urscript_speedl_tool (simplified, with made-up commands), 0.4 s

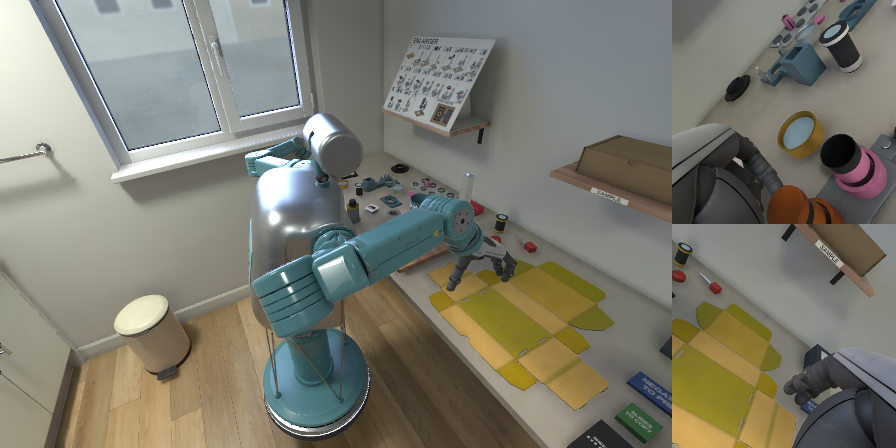R 255 499 479, 0 100 0, 97 0 24, 96, tips 15 -12 123, 21 106 124, 4 106 125. L -144 729 1486, 0 100 0, -97 0 -24, 18, tips 17 -24 107, 17 -69 108, 6 -44 63. Base. Camera 1541, -5 57 82, 100 9 0

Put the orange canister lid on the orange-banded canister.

right: speedl(in_tool([0.000, 0.000, 0.000, 0.00, 0.00, 0.00]), a=5)
right: rq_move(0)
right: set_thumb([0.000, 0.000, 0.000])
right: set_index([0.000, 0.000, 0.000])
right: set_middle([0.000, 0.000, 0.000])
left: speedl(in_tool([0.000, 0.000, 0.014, 0.00, 0.00, 0.00]), a=5)
left: rq_move(247)
left: set_thumb([0.000, 0.000, 0.000])
left: set_index([0.000, 0.000, 0.000])
left: set_middle([0.000, 0.000, 0.000])
set_base([0.000, 0.000, 0.000])
